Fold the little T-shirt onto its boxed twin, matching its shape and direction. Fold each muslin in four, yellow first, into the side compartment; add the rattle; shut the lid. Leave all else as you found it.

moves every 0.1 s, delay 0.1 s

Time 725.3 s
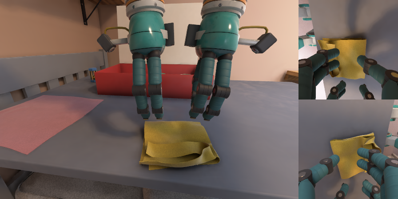C522 R523529307488599492486490401030t500476646i512524647m488523647e596452282 L501527307509599489516510598030t500524646i512477647m488477647e422462308 E508522

R501509512 L502509512500500500500
R501509510 L501508510
R501508507 L500508508
R501504504500500500500 L500505505500500500500
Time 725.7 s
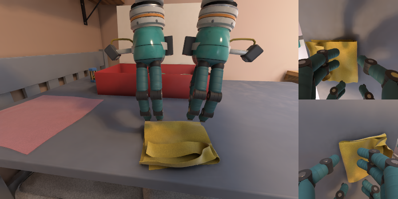C522 R524533312488599492486490401030t500476646i512524647m488523647e594455284 L502531311509599489516510598030t500524646i512477647m488477647e423464309 E508522

hold
R500500500
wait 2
R500501500501500500500 L501501499501500500500
R500501499503500500500 L501501498503499500500e500495501
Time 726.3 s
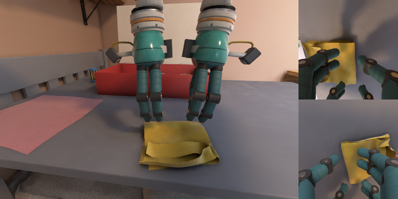C522 R524533312488599492486490401030t500476646i512524647m488523647e594455284 L502531312509599489516510598030t500524646i512477647m488477647e423465309 E508522

R500502498504500500500e501494499 L501502497504499499500
R500502497504500499500e500493499 L501502497504500499500
R500500497505501499500 L501500497505500499500
R500503496505501499500 L501503495505499499500
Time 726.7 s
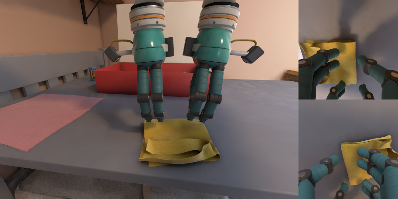C522 R524532311489599497486496401030t500476646i512524647m488523647e595451283 L502531311510599495515504599030t500524646i512477647m488477647e423462309 E508522

R501503496505500499500 L501503495504499499500
R500503495505500499500 L501502494505499500500
R500503494505501500500 L500502494505500500500
R500503494506501500500 L500502493505500499500
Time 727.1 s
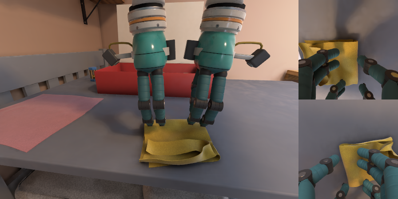C522 R524534309490599505485504401030t500476646i512524647m488523647e596451283 L503532308511599502514496599030t500524646i512477647m488477647e423461309 E508522

R500503493506501499500 L500503492505499499500
R499503492506500499500 L500503491506499499500
R499502491506500499500 L500503491506500499500
R500502489505501499500 L500502489505500499500
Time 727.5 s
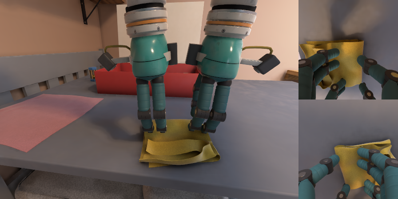C522 R524535306491599514485512402030t500476646i512524647m488523647e596450282 L503533305512599511513488598030t500524646i512477647m488477647e423462309 E508522

R499502487503501499500 L499501487504499500500
R499501485502500500500 L498501486
R498500484e498498500 L498500485501500500500
R498500483500500500500e498496500 L498500483e501498501
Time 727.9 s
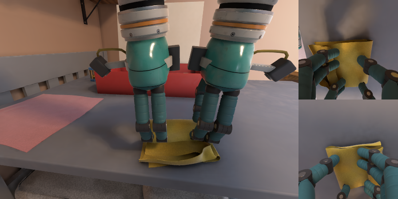C522 R523535300492598519484517403030t500476646i512524647m488523647e596450282 L502534299512598516512483598030t500524646i512477647m488477647e424462309 E508522

R497501483 L498500483e502497501
R498501483 L498500483
R498502482499500500500 L497502483499500500500
R498501483 L497501484498500500500
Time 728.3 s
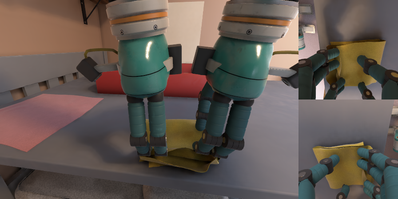C522 R522536293492598518484517403030t500476646i512524647m488523647e595450283 L501534293513598516512482598030t500524646i512477647m488477647e426462310 E508522

R498501485499500500500 L498501486
R498500488498500500500 L498500488498500501500
R499497492497500500500 L499497491498500501500
R499493495497499501500 L500493494497501500500
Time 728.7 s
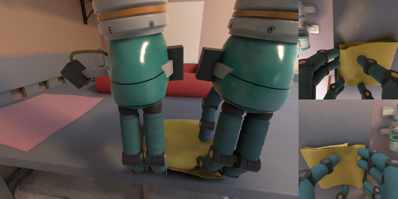C522 R521535287492598516484514402030t500476646i512524647m488523647e595450283 L500534287512598513512485598030t500524646i512477647m488477647e427462310 E508522

R499489497497499501500 L500489497496501500500
R500488498497500500500e503488496 L500488499
R500492499498500500500 L500492499498500500500
R500497500 L500497500499500500500
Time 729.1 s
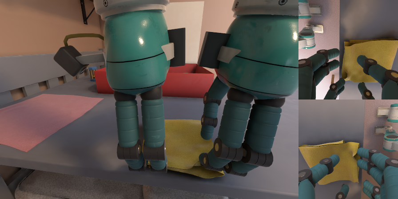C522 R521531286491599512484511402030t500476646i512524647m488523647e596446282 L500530286512599510513489598030t500524646i512477647m488477647e426459309 E508522

hold
hold
R500498503499500500500t500496500i500503500m500504500 L500498503499500500500t500501500i500499500m500499500
R500496506498500500500 L500496506498500500500
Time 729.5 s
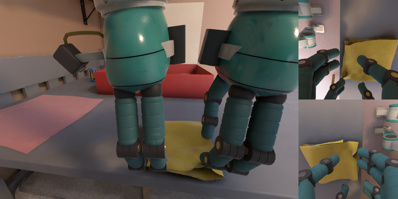C522 R521532285491599511485510402031t500476646i512524647m488523647e596447281 L500530285512599508513490599030t500524646i512477647m488477647e425460309 E508522

R501496509497500500500i500503500 L500496509497500501500
R501496510496499501500 L500496510496501501500
R501497511496499501500 L501496512496501500500
R501497512496500500500 L501497513496501500500
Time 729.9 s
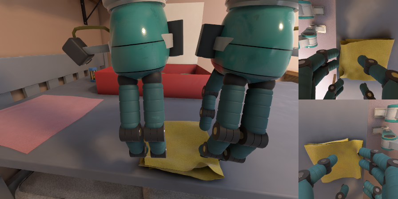C522 R522530290490599506485504401038t500472646i512527647m488527647e597447281 L500528290511599503514496599032t500525646i512476647m488476647e423459308 E508522

R501497514495500500500 L500499513496500501500
R501498515495499501500 L500500515496500501500
R501500515496499501500 L501500516496501501500
R502501516497500500500 L501500517497501501500
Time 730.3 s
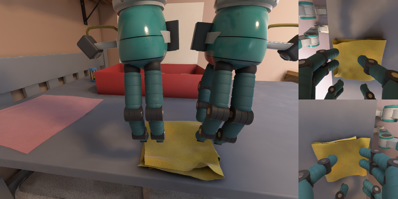C522 R522529295489599500486498401038t500472646i512527647m488527647e597448281 L500528295510599497515501599032t500525646i512476647m488476647e421460308 E508522

R501502517497500500500 L501501517497500500500
R501502517497500501500 L501502517497500500500
R501502516497499501500 L501503517497500501500
R501503516497499500500 L502503516497500501500
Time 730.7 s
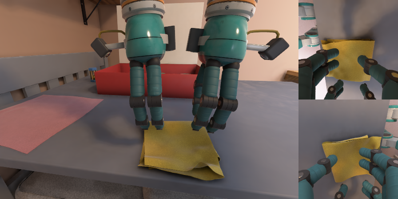C522 R523530303489599494487493401038t500472646i512527647m488527647e596451282 L501529303509599491515507599032t500525646i512476647m488476647e422462308 E508522

R502504514497500500500 L502504515497500500500
R502504513497500500500e497504503 L501505514498501500500
R501507511e496503503 L501507512498501500500e504502502
R501509509499500500500e497506503 L501509510
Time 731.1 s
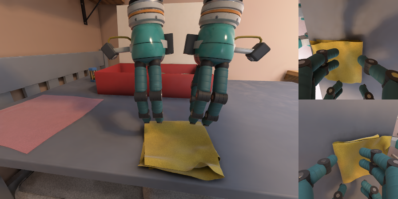C522 R523532309489599490487489402038t500472646i512527647m488527647e594453284 L501531309509599487516511598032t500525646i512476647m488476647e423464309 E508522

R501509507e498505502 L501509507
R501510504 L501510503
R500510501 L500509501
R500508500 L500508500
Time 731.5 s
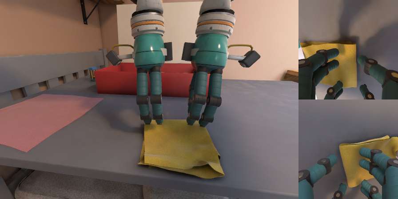C522 R524535311489599490487488402038t500472646i512527647m488527647e593455285 L502534311509599487516512598032t500525646i512476647m488476647e424465309 E508522

hold
L500502500
hold
hold
R500501500 L500501500
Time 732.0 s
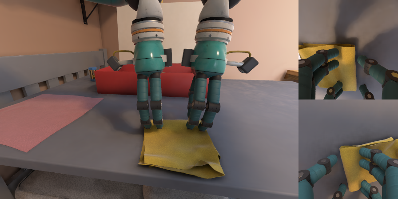C522 R524537311489599490487488402038t500472646i512527647m488527647e593455285 L502535311509599487516511598032t500525646i512476647m488476647e424465309 E508522

R499502500 L500502500
R499503500 L500503499
R500503500 L500503499
R500503500 L501503499
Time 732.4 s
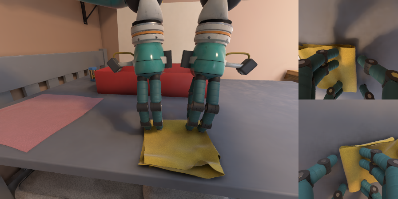C522 R524538311489599490487488402038t500472646i512527647m488527647e593456285 L502536311509599487516511598032t500525646i512476647m488476647e424466309 E508522

R500503499 L501503500
R500503499 L500502500
R500503500 L500502500
R500504500 L500503500
R500503499 L500504500499500501500
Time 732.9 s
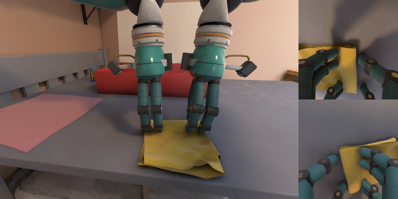C522 R523539311489599490487489402037t500472645i512527647m488527647e593456285 L502537311509599487516511598032t500525645i512476647m488476647e424467309 E508522

Rt500499500 L500503499
R500503499 L500503499499500500500
Rt500502500i500498500m500497499 Lt500499500i500501500m500502500
Rt500506499i500496499m500494498 L500502498t500495499i500505499m500505499
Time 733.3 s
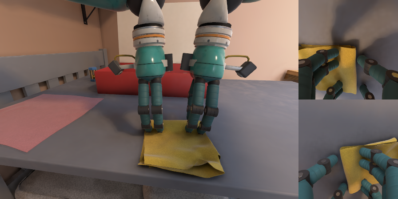C522 R523539311489599491487489401037t500472645i512527647m488527647e593456285 L502537311509599487516511598031t500525645i512476647m488476647e424467310 E508522

R500503500t500511497i500491498m500490497 Lt500489497i500509497m500509497
R500502500t500519494i500486496m500486496 Lt500482493i500514495m500514495
Rt500517494i500486496m500487496 L500501499t500486496i500511497m500511497
R500501500499500501500t500492503i500504502m500506502 L500501499t500494499i500506499m500506499
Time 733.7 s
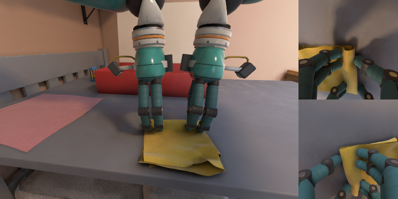C522 R523539311489599490487489402008t500489640i512514643m488513643e593457285 L502538310508599486516512598004t500509640i512488643m488488643e424467309 E508522

R500502500i500509503 L500502499t500502503i500500502m500500502
R500502500t500484506i500511504m500511504 L500502500t500506504i500497503m500497503
Ri500505501 L500503500t500506503m500496502
R500503501t500489503 Lt500503502m500499501
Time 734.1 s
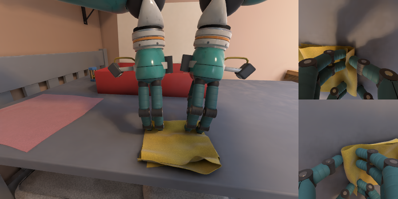C522 R523539311488599489487488402025t500481644i512523647m488523647e593457285 L502538310509599487516512598006t500511643i512489644m488488645e424467310 E508522

Rt500489503
Rt500488503 Lt500503502m500500501
Rt500494503i500498500m500498500 Lt500504502i500497502m500499501
R501503502t500494503 Lt500506502i500495502m500497501
Rt500498501m500497499 L500503500t500509502i500493502m500495500
Rt500503500i500495499m500494499 Li500492502m500494500
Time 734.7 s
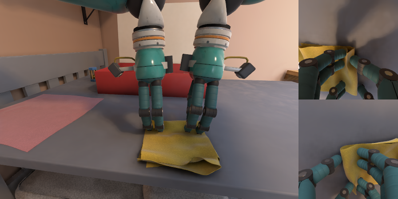C522 R523539311488599490487488402025t500480644i512522647m488522647e593457286 L502538310508599487516512598008t500512643i512488645m488486647e425467310 E508522

R501503501i500496499 L500502500t500510503i500491502
Rt500501500i500498499m500497499 Lt500510503i500492502
Rt500501501i500498500m500498500 Lt500509503i500495502m500501500
Ri500499500 Lt500509503m500501500
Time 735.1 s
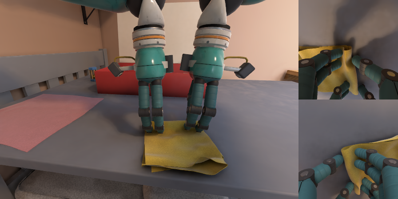C522 R523539311488599490487488402018t500483644i512519646m488517646e593457285 L502538310508599486516512598018t500516644i512481646m488481646e425467310 E508522

R501503500t500503500i500497500m500498500 L500503500t500503502i500501500
Rt500506498i500495499m500495499 Lt500495499i500506498m500505498
R500503500t500504499i500496499m500496499 L500503500t500488496i500511496m500510496
R500503500t500501500i500498500m500498500 L499502500t500486495i500513496m500512496
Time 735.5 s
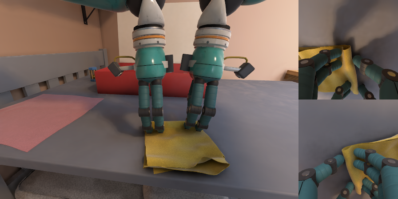C522 R523539312488599490487488402011t500487643i512516645m488515646e593457286 L502538310509599487516512598014t500515644i512483646m488484646e425467310 E508522

Lt500492497i500507498m500507498
Rt500498502i500501501m500501501 L500501500t500499501i500502501m500502501
R500503499t500497502 L500502500t500503503i500499502m500498502
L500503500t500506503i500497502m500496502
Lt500504503i500498502m500498502
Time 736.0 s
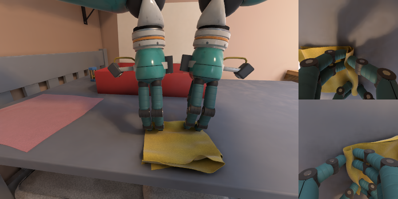C522 R523539312488599490487488402010t500488644i512516646m488515646e593457286 L502538310509599486516512598001t500509643i512490644m488490645e424467310 E508522

Lt500502501
L500503500
R500503500t500496502m500501500 L500503499t500504501i500496501m500498500
Rt500495502m500502500 Lt500507502i500495502m500497501
Ri500501501 L500502500t500507502m500496501
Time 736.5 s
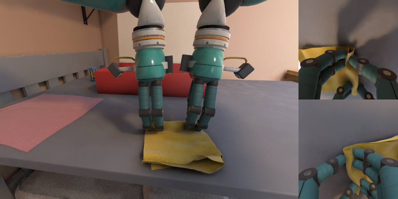C522 R523539312488599490487488402011t500488644i512516646m488515646e593457286 L502538310508599486516512598004t500510643i512490645m488487646e424467310 E508522

Rt500494502 Lt500508502i500494502
Rt500493502 Lt500508502i500494502
Rt500498501i500499500m500499500 L500503500t500506503i500496502m500501500
R500503501t500502500i500497499m500496499 Lt500501501i500499501m500503499
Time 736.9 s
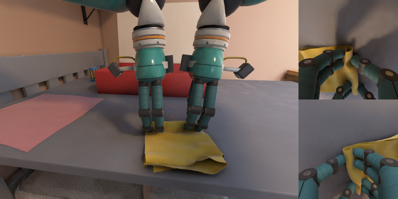C522 R523539312488599490487488402012t500487644i512516646m488516646e593457286 L502538309508599486516512598011t500513644i512486646m488485647e424467310 E508522

Rt500505499i500495498m500494498 L500503500t500496499i500504499m500506498
Rt500505499i500494498m500494498 Lt500492497i500507498m500509497
Rt500509497i500491497m500491497 Lt500491496i500508497m500508497
R500503500t500510496i500490497m500491497 Lt500489495i500510496m500509496
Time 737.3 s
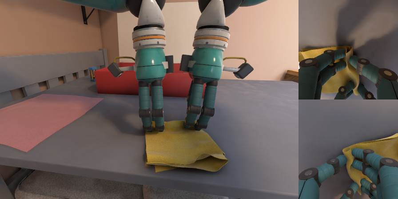C522 R523539312488599489487488402006t500490643i512514646m488512645e593457286 L502538309508599486516512598000t500508642i512490644m488492645e425467310 E508522

Rt500515492i500485494m500487495 L500502499t500488494i500511496m500510496
R501503501t500516492m500487495
R501503501 Lt500489495
Rt500511495i500488496m500489496 L499503499i500509497
Rt500510495i500489496m500490496 Li500508497m500508496
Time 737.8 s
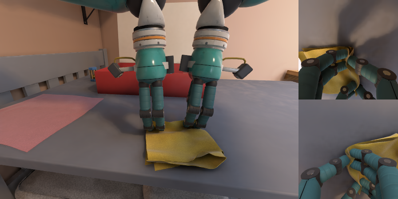C522 R523539312488599489487488402000t500494642i512511645m488510645e593458286 L502538309509599487516512598000t500508642i512492644m488493644e425467310 E508522

R501504501t500509496i500490496 Lt500490496m500507497
Rt500513493i500486494m500487494 Lt500485493i500511496m500511495
R501503501t500514492m500486494 Lt500484492i500512495m500512494
Rt500515492i500485494 L499503499i500513495
R502503502 Lm500513494
L499503498
Lt500484491
hold
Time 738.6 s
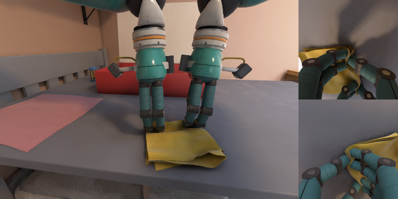C522 R523539313488599489487487402000t500495642i512510645m488510645e592458286 L503538309509599487516512598000t500507643i512492644m488493645e425467310 E508522

hold
R501504501
hold
R502503501
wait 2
R501499499502500499500 L499498499501500500500
R501494498504501499500 L498493499503500500500
R501489498505501499500m500487495 L498489500504499500500i500513494
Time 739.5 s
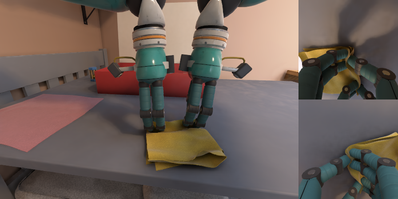C522 R523539312488599491487489401000t500496642i512510645m488508644e593456286 L503537309509599488516511598000t500507643i512492645m488494644e424466310 E508522

R501486497505501499500 L498486500504499499500t500483491
R501486498505501499500i500486494 L498486499504500499500
R501487499505501499500t500514492 L498486500505500499500
R502486500506501499500 L498485501506499499500m500513494
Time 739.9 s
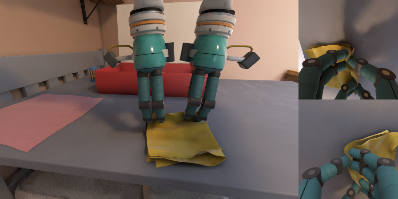C522 R522533311489599498486496401000t500495642i512509645m488507644e594452284 L502532309510599494515504599000t500507643i512492645m488494645e422462309 E508522

R502486500507501499500t500515492 L498485501506499499500
R501486499507501499500i500486493 L499486501507499499500
R501486499507501499500 L499486501507499499500i500514494
R502486500508501498500i500485493m500487494 L498485502507499499500
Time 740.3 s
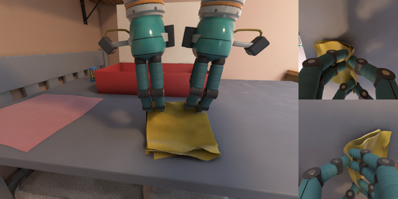C522 R522526311490599509485508401000t500496642i512509645m488507644e596447282 L502525309513599506514493599000t500507643i512492645m488494645e421458308 E508522

R502485500508501498500 L498485503508499499500
R501485499508501499500 L499484503509499499500
R501484500509501499500e501485494 L499483504508499499500
R502483501509502498500 L498482505508499499500
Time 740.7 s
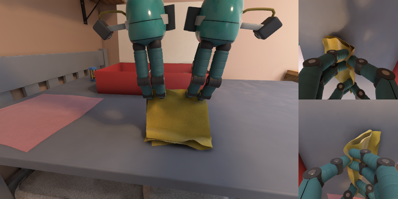C522 R522520311491598520484518403000t500496642i512509645m488507644e596442280 L502519311514598516512482598000t500507643i512493645m488494645e420453307 E508522

R501482502508502498500 L498482506509499499500e499484496
R500482504508501498500 L498481507509499499500
R501481506509501498500 L498480508509499499500
R500482508509501499500 L498481509508499499500
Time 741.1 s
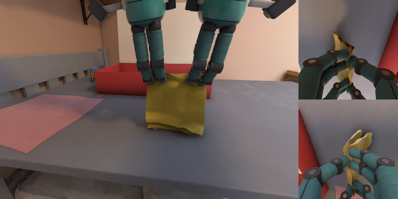C522 R522512313494594534483532407000t500496642i512509645m488507644e596437278 L502510314516594530510468594000t500507643i512493645m488493645e419448306 E508522

R500482510509501499500 L498481511508499499500
R500482510508502498500 L498482511509499499500
R500482510508502498500 L498482511509498499500
R500483511508501499500 L498483512508498499500
